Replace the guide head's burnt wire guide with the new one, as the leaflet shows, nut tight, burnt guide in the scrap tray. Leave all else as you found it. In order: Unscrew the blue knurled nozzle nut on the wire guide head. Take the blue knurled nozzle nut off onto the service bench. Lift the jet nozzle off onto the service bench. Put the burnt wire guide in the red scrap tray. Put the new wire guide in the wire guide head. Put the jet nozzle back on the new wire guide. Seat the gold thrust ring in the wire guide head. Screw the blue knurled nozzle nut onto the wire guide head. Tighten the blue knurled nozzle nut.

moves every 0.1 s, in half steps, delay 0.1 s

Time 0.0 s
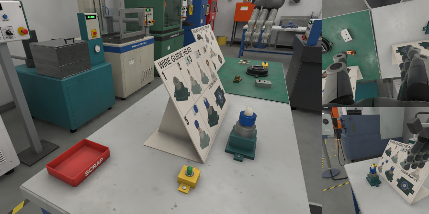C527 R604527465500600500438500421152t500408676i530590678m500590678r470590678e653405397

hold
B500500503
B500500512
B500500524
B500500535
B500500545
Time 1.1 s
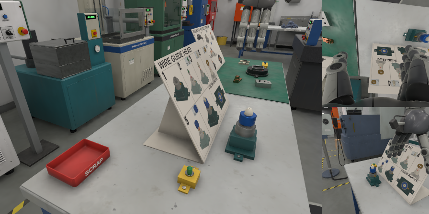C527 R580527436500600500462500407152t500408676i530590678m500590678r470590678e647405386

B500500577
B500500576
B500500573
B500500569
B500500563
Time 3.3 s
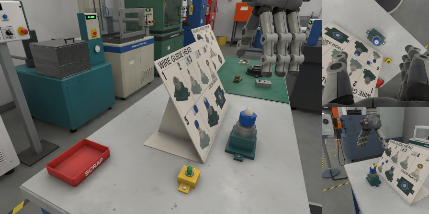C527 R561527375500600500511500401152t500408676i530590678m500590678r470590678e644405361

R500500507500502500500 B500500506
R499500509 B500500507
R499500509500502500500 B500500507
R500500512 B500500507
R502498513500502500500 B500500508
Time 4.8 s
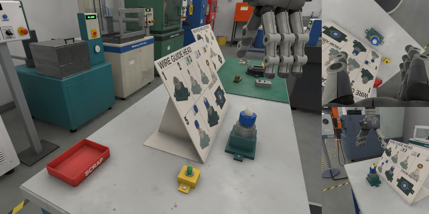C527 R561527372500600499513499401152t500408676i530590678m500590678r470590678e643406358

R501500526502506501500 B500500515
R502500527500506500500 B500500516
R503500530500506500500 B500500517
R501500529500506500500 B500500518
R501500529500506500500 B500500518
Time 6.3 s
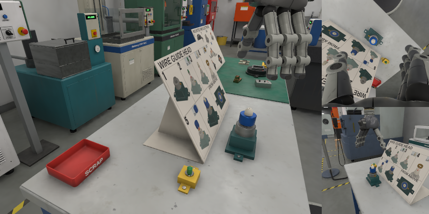C527 R561527371500600500514500401152t500408676i530590678m500590678r470590678e643406353

R501500540502510501500 B500500523
R503500542500510500500 B500500523
R503500542500508500500 B500500523
R502500543500508500500 B500500524
R502500543500510500500 B500500524
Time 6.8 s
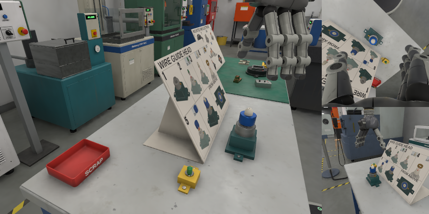C527 R561527370500600500514500401152t500408676i530590678m500590678r470590678e643406351

R500500542500510500500 B500500524
R502500543500510500500e492504502 B500500524
R503500546500510500500 B500500525
R502498543500508500500 B500500525
R501498545502510501500 B500500525
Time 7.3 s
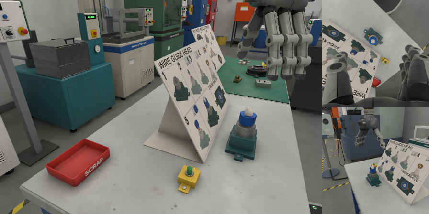C527 R561527370500600499514499401152t500408676i530590678m500590678r470590678e643407348

R501500545502510501500 B500500524
R503500546500510500500 B500500525
R503500546500510500500 B500500525
R503500546500510500500 B500500525
R503500546500510500500 B500500525
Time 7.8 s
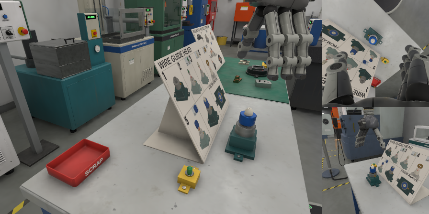C527 R561527370500600500514500401152t500408676i530590678m500590678r470590678e643408346

R503500546500510500500 B500500525
R503500546500510500500 B500500525
R501500548501510498500 B500500525
R501500545503510499500 B500500525
R501500545502510501500 B500500525
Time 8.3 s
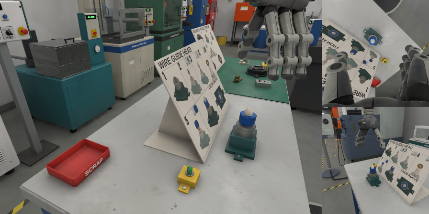C527 R561527370500600500514499401152t500408676i530590678m500590678r470590678e642409344

R503500546500510500500 B500500525
R501500548500510500500 B500500524
R501500545500510500500 B500500524
R503500546500510500500 B500500524
R504500544500510500500 B500500524
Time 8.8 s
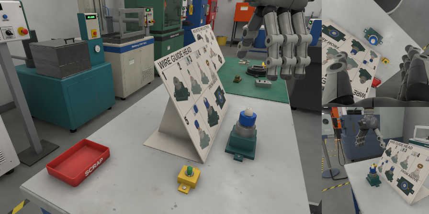C527 R561527370500600500514500401152t500408676i530590678m500590678r470590678e642409343

R504500544500508500500 B500500524
R502500543500508500500 B500500523
R502500543500510500500 B500500523
R502498543502510501500e491504504 B500500523
R500498542502510501500e492504502 B500500522
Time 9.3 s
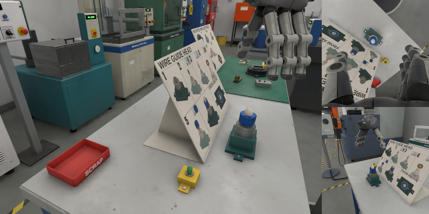C527 R561527370500600500514499401152t500408676i530590678m500590678r470590678e642410341

R501500540500508500500e491504506 B500500522
R502500543500508500500 B500500522
R503500542500510500500 B500500521
R502500539500510500500 B500500521
R502500539500508500500 B500500520
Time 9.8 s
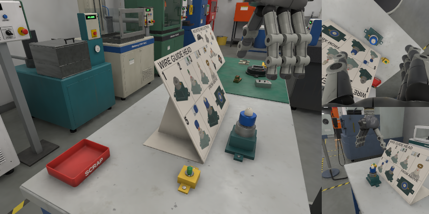C527 R561527371500600500514500401152t500408676i530590678m500590678r470590678e642411339

R502500539500508500500 B500500520
R502500539500508500500 B500500519
R502500536502508501500 B500500519
R502500536502508501500 B500500518
R503500534500508500500 B500500518
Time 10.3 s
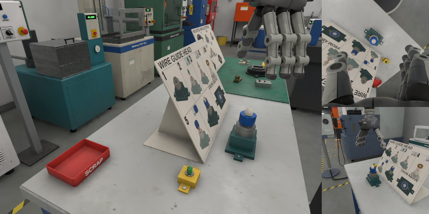C527 R561527371500600500513500401152t500408676i530590678m500590678r470590678e642412338

R503498534500508500500 B500500518
R501500533500506500500 B500500517
R502500532500506500500 B500500516
R500500531500506500500 B500500515
R500500531500506500500 B500500515
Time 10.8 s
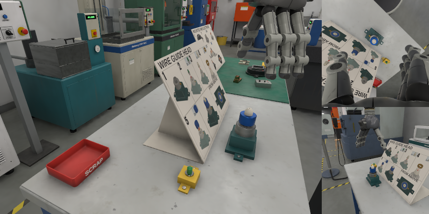C527 R561527372500600500513500401152t500408676i530590678m500590678r470590678e642412337

R501500529500506500500 B500500515
R502500527500506500500 B500500514
R502500527500506500500 B500500513
R502500524500506500500e494504499 B500500512
R502500524502506501500 B500500511
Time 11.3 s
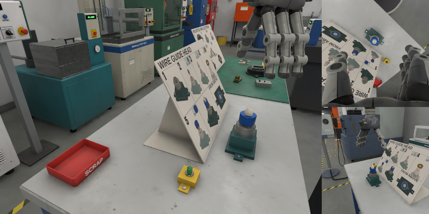C527 R561527372500600499513499401152t500408676i530590678m500590678r470590678e641413337

R503500523502506501500 B500500511
R501500522500504500500 B500500510
R501500522500504500500 B500500510
R500500519500504500500 B500500509
R502498515500504500500 B500500508
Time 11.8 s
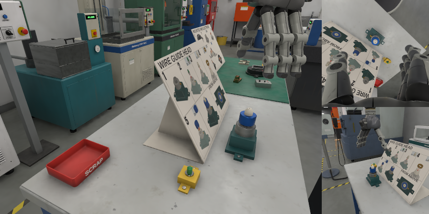C527 R561527373500600500512500401152t500408676i530590678m500590678r470590678e641414335

R502498515500504500500 B500500507
R500500516 B500500507
R501500514500502500500 B500500506
R500500512 B500500505
R500500512500504500500 B500500504
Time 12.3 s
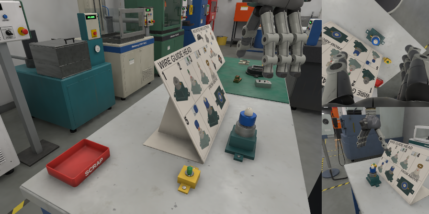C527 R561527374500600500512500401152t500408676i530590678m500590678r470590678e641414335

R501500510 B500500504
R502500508
R501498505 B500500502
R501498505500502500500
R500500504
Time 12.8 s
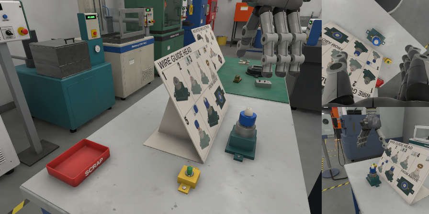C527 R561527375500600500511500401152t500408676i530590678m500590678r470590678e641414335

hold
B501500499
B501500497
B501500496
R502500501 B502500495
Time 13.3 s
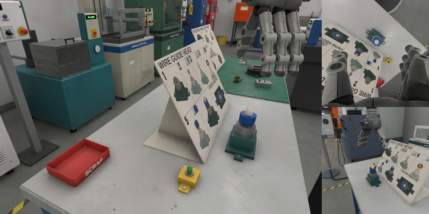C527 R561527375500600500510500401152t500408676i530590678m500590678r470590678e640414335

R502500501500498500500 B503500494
R501500498 B503500493
R500500496500498500500 B503500493
R500500496500496500500 B504500492
R501498494 B504500491
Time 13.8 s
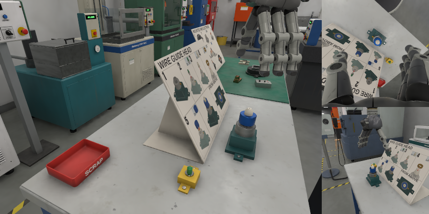C527 R561527377500600500509500400152t500408676i530590678m500590678r470590678e639414335

R501498494500498500500 B505500490
R501500494500496500500 B505500489
R502500492500496500500 B505500488
R502500492500496500500 B506500488
R502500492500496500500 B506500487
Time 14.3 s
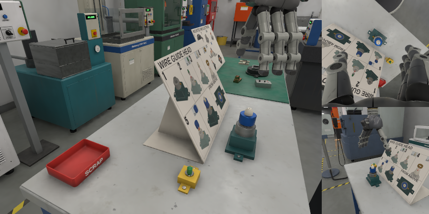C527 R561527378500600500509500400152t500408676i530590678m500590678r470590678e639414335

R502500489500494500500 B506500486
R502500489500494500500 B507500485
R502500489500496500500 B508500484
R503500488500496500500 B508500483
R503500488500494500500 B508500482
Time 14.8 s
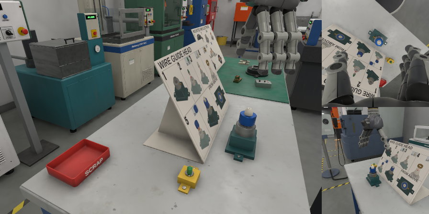C527 R562527379500600500508500400152t500408676i530590678m500590678r470590678e637413334

R503500488500492500500 B508500482
R501500487500492500500 B508500481
R500500484500494500500 B509500481
R500500484500494500500 B510500480
R503500483500492500500 B510500480
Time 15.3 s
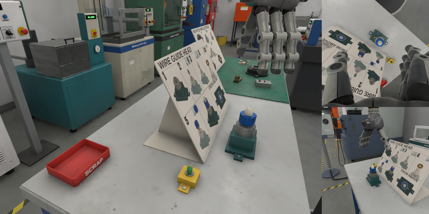C527 R562527380500600500507500400152t500408676i530590678m500590678r470590678e636412332

R503500483500492500500 B509500479
R503500483500492500500 B510500478
R501498482500492500500 B510500478
R501498479500492500500 B510500478
R502500480500492500500 B511500477
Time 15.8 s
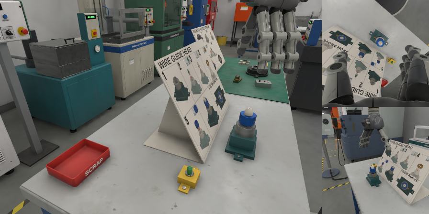C527 R562527380500600500507500400152t500408676i530590678m500590678r470590678e634411331

R503500483500492500500 B511500476
R501500479500492500500 B511500476
R502500478498490499500 B511500476
R504500479498490499500 B511500476
R504500479500492500500 B511500476
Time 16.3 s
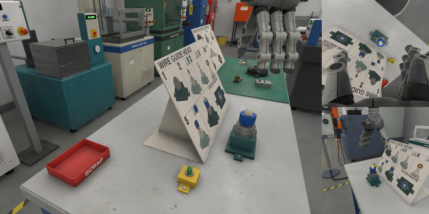C527 R563527381500600500506500400152t500408676i530590678m500590678r470590678e632409330

R502500478500492500500 B511500475
R502500478500490500500e505496489 B512500475
R501500479500490500500 B512500475
R500500477500490500500 B512500475
R504500479500490500500 B511500475
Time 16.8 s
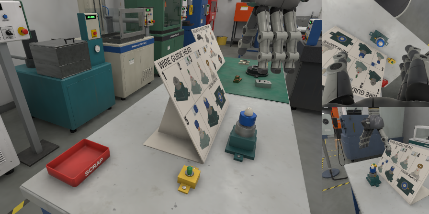C527 R563527381500600500506500400152t500408676i530590678m500590678r470590678e629408327

R504500479500490500500 B511500475
R502500478500492500500 B511500475
R500498477500492500500 B512500475
R500500477500490500500 B512500475
R502500478500490500500 B512500475
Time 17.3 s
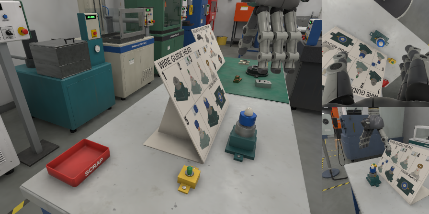C527 R563527381499600500505500400152t500408676i530590678m500590678r470590678e628406326

R502500478500490500500 B511500476
R502498478498490499500 B511500476
R502500478498490499500 B511500476
R500502477500492500500 B511500476
R500500477500492500500 B511500477
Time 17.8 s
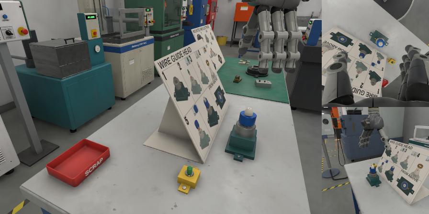C527 R563527381500600500506500400152t500408676i530590678m500590678r470590678e626405325

R502498478500490500500 B511500477
R501500479500490500500 B510500477
R501500479500492500500 B510500478
R501500479500492500500 B510500479
R499500478500492500500 B510500479
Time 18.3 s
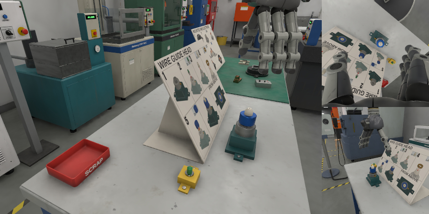C527 R563527381500600500505500400152t500408676i530590678m500590678r470590678e624404324

R501500479500492500500 B509500479
R502500480498492499500 B509500480
R500498481498492499500 B509500481
R498500480500492500500 B509500482
R500500481500492500500 B508500483
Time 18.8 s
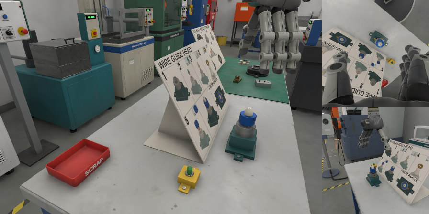C527 R563527380500600500505500400152t500408676i530590678m500590678r470590678e623403324

R501500482500492500500 B508500483
R500500484500492500500 B508500483
R499500486500494500500 B508500484
R499500486500494500500 B507500485
R500500484500494500500 B506500486
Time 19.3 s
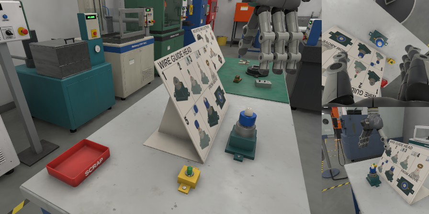C527 R563527380500600500506500400152t500408676i530590678m500590678r470590678e622402323

R500500484500494500500 B506500487
R499500486500494500500 B506500488
R498500487500494500500 B506500489
R498498487 B505500489
R500498488500496500500 B504500490
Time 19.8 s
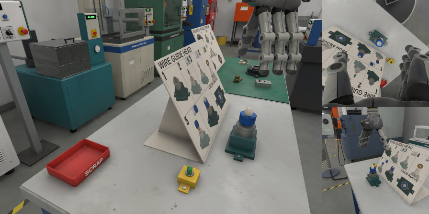C527 R563527379500600500507500400152t500408676i530590678m500590678r470590678e621401322

R502500489498496499500 B504500491
R499502490498496499500 B504500492
R496500491500496500500 B503500493
R498500492 B503500494
R500500493500498500500 B503500495
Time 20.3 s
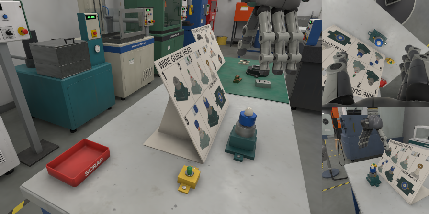C527 R562527378500600500507500400152t500408676i530590678m500590678r470590678e620401322

R497500493 B502500496
R497500493500498500500 B501500497
R500498496500498500500
R500498496500498500500
R498500496500498500500
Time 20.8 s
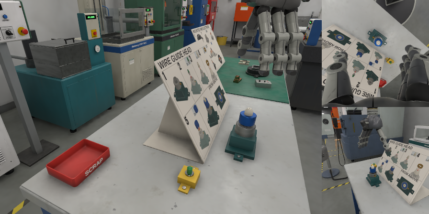C527 R562527378500600500508500400152t500408676i530590678m500590678r470590678e620401322

R498500496
hold
hold
R502506501500540500500t500502500i500498500m500498500r500498500
R503512502500582500500t500511500i500489500m500489500r500489500
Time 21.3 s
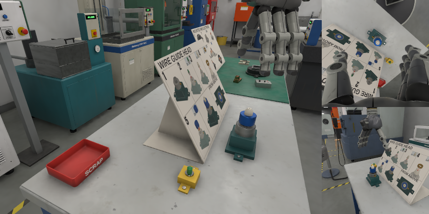C527 R562527377500600500509500400152t500408676i530590678m500590678r470590678e621401322

R503516502500596500500t500512500i500488500m500488500r500488500
R504516500500600500500t500510499i500489499m500489499r500489499
R503516499500600500500t500508499i500490499m500490499r500490499
R502516501500600500500t500507500i500489500m500489500r500489500
R502518501500600500500t500506500i500488500m500488500r500488500
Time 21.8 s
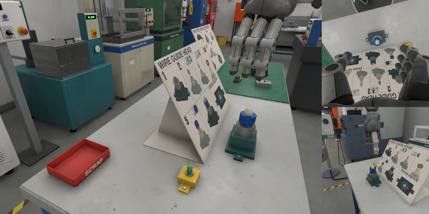C527 R562531377500600500428500430129t500421676i530574678m500574678r470574678e617401321

R503518499500602500500t500507500i500488500m500488500r500488500
R503516499500602500500t500508499i500488500m500488500r500488500
R502514501502600501500t500508499i500488500m500488500r500488500e474506484
R500516500500600500500t500509499i500488500m500488500r500488500e469508481
R498516499500600500500t500510500i500488500m500488500r500488500e469510481
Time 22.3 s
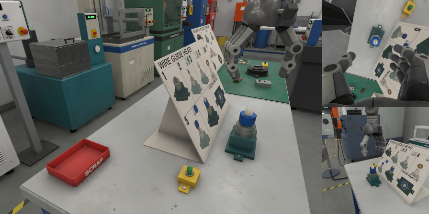C527 R563536377500600500402500521101t500432676i530556678m500556678r470556678e611403319

R502516501500600500500t500511500i500488500m500488500r500488500e469512481
R503516499500600500500t500511500i500495500m500495500r500495500e467512478
R501518498500600500500t500511500i500495500m500495500r500495500e462516474
R500518500502600501500t500512500i500497500m500497500r500497500e457520471
R500516500502600501500t500512500e454522468
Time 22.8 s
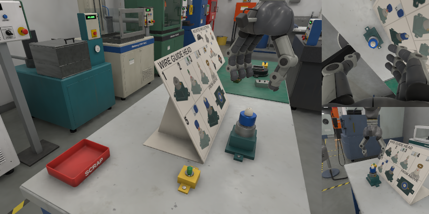C527 R563541377500600500462501593073t500446676i530542678m500542678r470542678e601407313

R500516500500600500500t500506500i500496500m500496500r500496500e451528465
R500516500500600500500i500499500m500499500r500499500e446534462
R500516500500600500500t500505500i500497500m500497500r500497500e445540460
R500518500500600500500t500513498i500494499m500494499r500494499
R502518501502600501500t500502500i500501500m500501500r500501500
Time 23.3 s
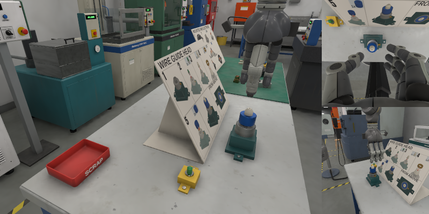C527 R563545377500600500556500583059t500456676i530539678m500539678r470539678e586415303

R502516501502600501500
R501516498500600500500
R500518500500600500500
R500518500500600500500
R500518500500600500500
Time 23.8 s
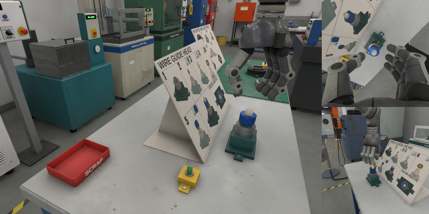C527 R563550377500600500600500501057t500459676i530539678m500539678r470539678e570431292

R502516501500600500500
R502516501500600500500
R500518500500600500500
R500518500500600500500
R500516500500594500500
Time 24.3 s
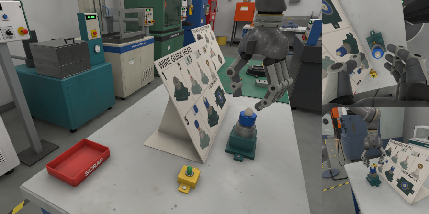C527 R563554377500600500556500417058t500459676i530539678m500539678r470539678e558452284

R502514501500564500500
R500512500499530502500
R500508500499512502500
hold
hold
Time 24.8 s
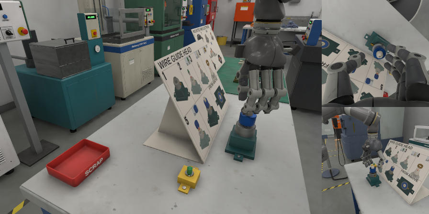C527 R563558377500600500508500400058t500459676i530539678m500539678r470539678e554464282

hold
R500500496
R498502492
R497504489
R497508486
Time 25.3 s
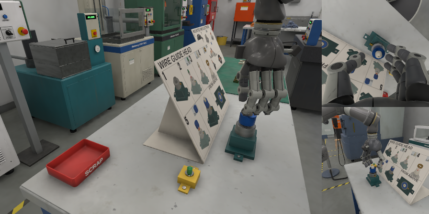C527 R563558376500600500508500400058t500459676i530539678m500539678r470539678e554464281

R497516489
R499524495
R501528498
R500528500t500504500i500496500m500496500r500496500
R500522500t500512500i500488500m500488500r500488500
